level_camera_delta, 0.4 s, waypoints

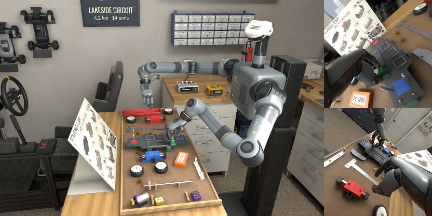R -75 600 1356, 0 100 0, 15 0 -99, 13, tips 16 26 123, 25 68 124, 6 43 75, -13 40 67. L 59 669 1087, -1 100 1, 99 1 15, 13, tips 17 -33 123, 25 -63 124, 6 -63 124, -14 -43 57. Base. Camera 737, 0 41 91, 100 -1 0

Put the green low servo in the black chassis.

R499501500500500501501t500500500i500499500m500500500r500500499 L500515500499500499487t506465482i498520492m500518491r500500500 B500500500
